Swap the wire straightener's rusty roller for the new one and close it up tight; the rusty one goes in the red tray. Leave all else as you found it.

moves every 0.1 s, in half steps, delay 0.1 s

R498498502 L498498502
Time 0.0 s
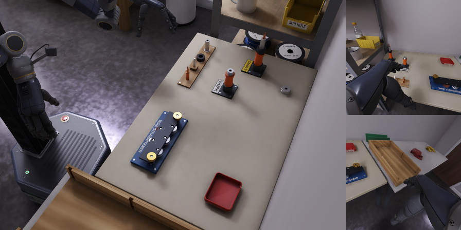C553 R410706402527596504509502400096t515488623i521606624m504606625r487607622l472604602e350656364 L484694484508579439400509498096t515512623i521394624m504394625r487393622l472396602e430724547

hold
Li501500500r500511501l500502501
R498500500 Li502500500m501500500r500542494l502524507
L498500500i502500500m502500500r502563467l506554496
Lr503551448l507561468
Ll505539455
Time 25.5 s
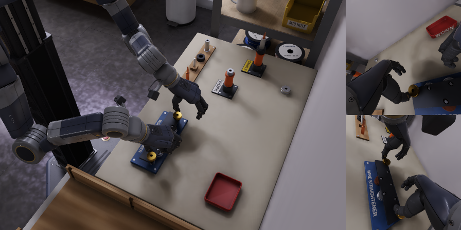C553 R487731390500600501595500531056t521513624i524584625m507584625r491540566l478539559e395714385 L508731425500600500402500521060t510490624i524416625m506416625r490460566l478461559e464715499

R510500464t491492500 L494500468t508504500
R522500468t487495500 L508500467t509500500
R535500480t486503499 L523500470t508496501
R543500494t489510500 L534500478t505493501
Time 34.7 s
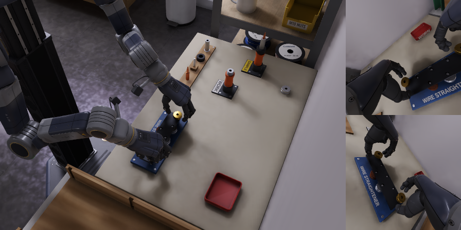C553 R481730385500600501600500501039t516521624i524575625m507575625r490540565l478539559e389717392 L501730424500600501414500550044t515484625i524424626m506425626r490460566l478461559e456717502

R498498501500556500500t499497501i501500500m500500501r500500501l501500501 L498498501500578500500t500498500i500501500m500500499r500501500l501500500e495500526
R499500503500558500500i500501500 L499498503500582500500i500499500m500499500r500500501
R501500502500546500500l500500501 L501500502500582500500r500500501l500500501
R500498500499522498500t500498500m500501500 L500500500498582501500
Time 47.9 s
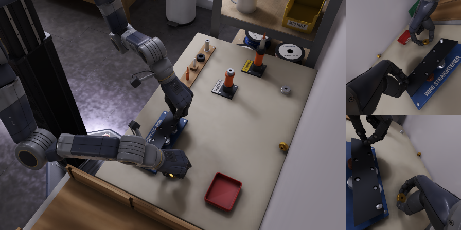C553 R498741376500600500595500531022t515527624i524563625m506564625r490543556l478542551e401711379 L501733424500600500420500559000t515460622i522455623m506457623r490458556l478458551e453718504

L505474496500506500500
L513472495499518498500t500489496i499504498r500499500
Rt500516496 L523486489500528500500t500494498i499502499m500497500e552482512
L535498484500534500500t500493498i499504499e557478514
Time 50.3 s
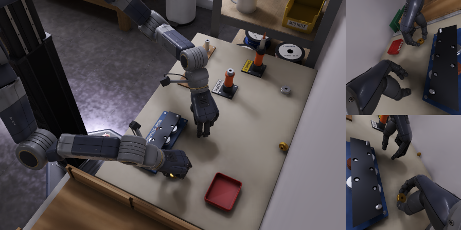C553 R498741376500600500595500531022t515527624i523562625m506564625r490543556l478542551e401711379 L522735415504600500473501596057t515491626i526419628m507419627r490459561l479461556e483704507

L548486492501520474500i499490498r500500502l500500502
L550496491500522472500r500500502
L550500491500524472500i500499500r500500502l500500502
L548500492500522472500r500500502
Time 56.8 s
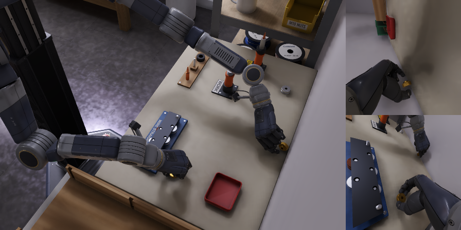C553 R498741376500600500595500531022t516526624i524562625m506564625r490543556l478542551e401711379 L583740400570564470544493589025t515482624i515428625m506456574r490460566l478461559e501685482

L506504498t501492499i501507499m500500499r500500499l501500499
L504502499t500497500i500501500m499500500r500500501l501500500
Lt500495499i500505499m500500499r499500500
Lt499502501i499496501m500500501r500500501l500500501
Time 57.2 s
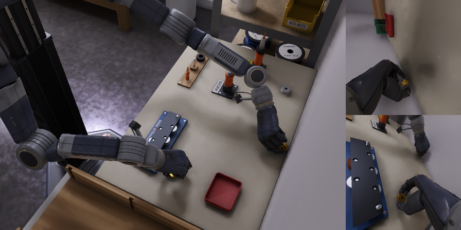C553 R498741376500600500595500531021t516526624i524562625m506564625r490543556l478542551e401711379 L585741399571564470544493589019t515477624i516431625m506456573r490460566l479461559e501683478

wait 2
Li500499500
hold
L494496502
hold
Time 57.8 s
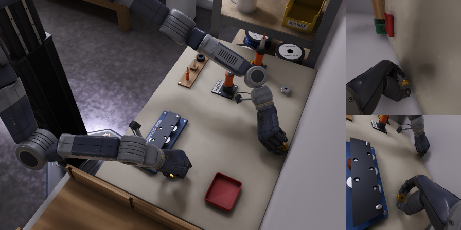C553 R498741376500600500595500531021t516526624i524562625m506564625r490543556l478542551e401711379 L585741399571564470544493589022t515479625i515428626m506456574r490460566l479461560e501683479

hold
hold
Lt501493500i500506500
hold
Lt500493500i500506500
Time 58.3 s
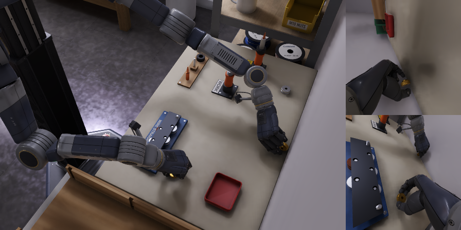C553 R498741376500600500595500531021t516526624i524562625m506564625r490543556l478542551e401711379 L585741400571564470544493589018t515476625i515430626m506456574r490460566l479461560e501683479

Lt500494500i500506500
Lt499495500i500506500
Lt500495500i500507500
Lt500494500i501507500
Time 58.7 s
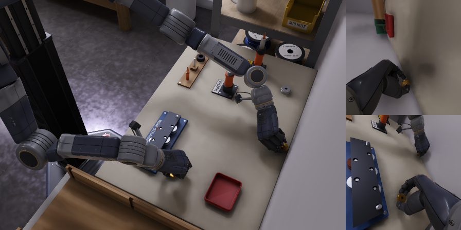C553 R498741376500600500595500531021t516526624i524562625m506564625r490543556l478542551e401711379 L585741400571564470544493589007t515469625i515438626m506456574r490460566l479461560e501683479

Lt500494500i501507500
Lt500496499i501505499
Lt501490496i502511496m500500498r500500498l500500498
Lt502484494i503517493m500500497r500500497
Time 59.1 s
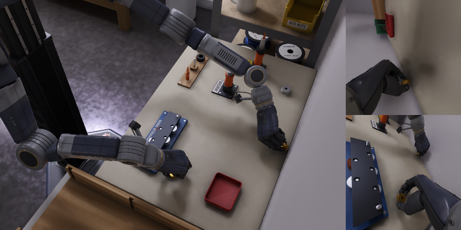C553 R498741376500600500595500531021t516526624i524562625m506564625r490543556l478542551e401711379 L585741400571564470544493589003t515467625i516441627m506456574r490460566l479461560e501683479

Lt502481493i503518492m500500497l501500497
L493492505i502518493m500500497r500500497l501499497
L486484508m500500497r500500497
L477476513500498500500m500500497l500500498
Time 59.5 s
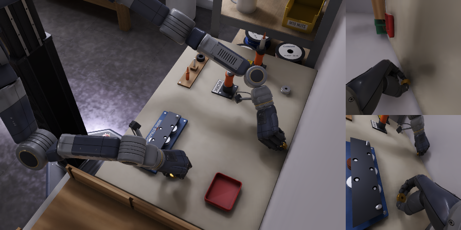C553 R498741376500600500595500531021t516526624i524562625m506564625r490543556l478542551e401711379 L584740400570564470544493589000t515465624i516443625m506456570r490460562l479460556e501685482

L468470517500496500500i503517493m500500497r500500497l500500498e497516559
L453466523501494502500e496514572
L434462528500492506500m500500497r500500497l500499498
Rt500516495i499493498 L419464529500486511500
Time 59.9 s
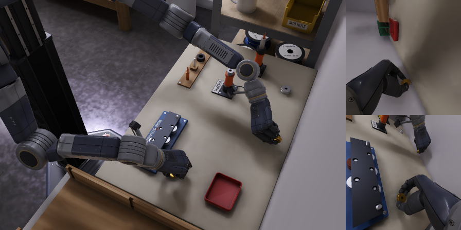C553 R498741376500600500595500531021t516526624i524562625m506564625r490543556l478542551e401711379 L576734404571565473541493591000t515465624i516443625m506456567r491460559l479460554e499689499

L411472524500480515500m500500497r499499498l500499498
L407484519500478517500
L403492516499474520500
L403496514500472522500t503483494m500499498r500499499l500499499
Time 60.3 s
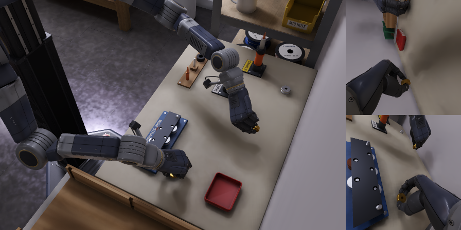C553 R498742376500600500595500531021t515527624i524562625m506564625r490543556l478542551e401711379 L557730410567573483528497596000t515465624i516443625m506456564r490459557l478459552e492696510

L405498516502470521500
L408498517501470519500
L408500517501472519500i503516494r500498499
L419510517500478517500
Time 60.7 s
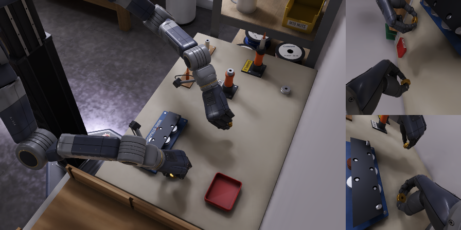C553 R498742376500600500595500531021t515527624i524562625m506564625r490543556l478542551e401711379 L536730414557582496507500600001t515465624i516444625m506455563r490458556l478458551e479706510

L436522517501484513500
L455528516501490508500
L468528512501494504500
L480520510
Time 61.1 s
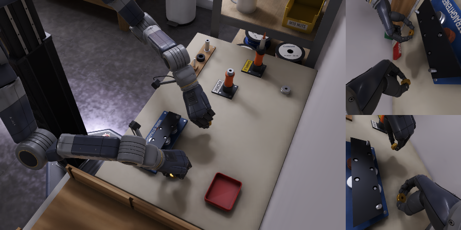C553 R498742376500600500595500531021t515527624i524562625m506564625r490543556l478542551e401710379 L524734417551586502496500600001t515465624i517443626m506455563r490457556l478458551e470711510

hold
hold
hold
L498500501
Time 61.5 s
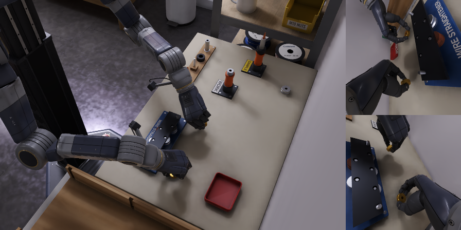C553 R498742376500600500595500531021t515527624i524562625m506564625r490543556l478542551e401710379 L522736418550586503495500600001t515465624i517443626m506455563r490457556l478458551e466713510

L498500501
L500502500
hold
hold
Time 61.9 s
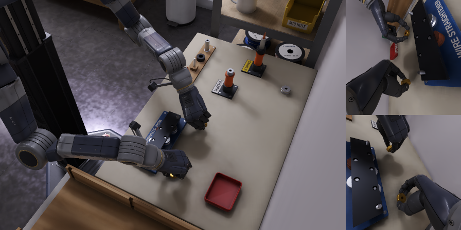C553 R498742376500600500595500531021t515527624i524562625m506564625r490543556l478542551e401710379 L522737418550586503495500600001t515465624i517443626m506455563r490457556l478458551e466713510

hold
L498506501
L498512501e501500504
L498514501
R498498501 L499514503
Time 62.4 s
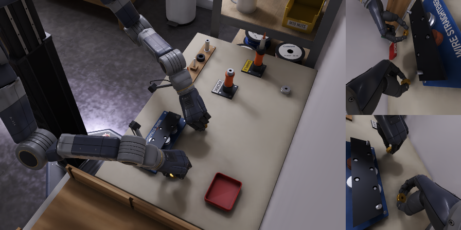C553 R498742376500600500595500531021t515527624i524562625m506564625r490543556l478542551e401711379 L522739418550586503495500600001t515465624i517443626m506455563r490457556l478458551e465713510

hold
hold
Lt504483494
hold
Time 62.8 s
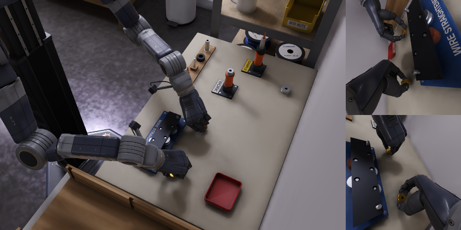C553 R498741376500600500595500531021t515527624i524562625m506564625r490543556l478542551e401711379 L522740418550586503495499600001t516465624i517443626m506455563r490457556l478458551e465713510

hold
hold
hold
hold
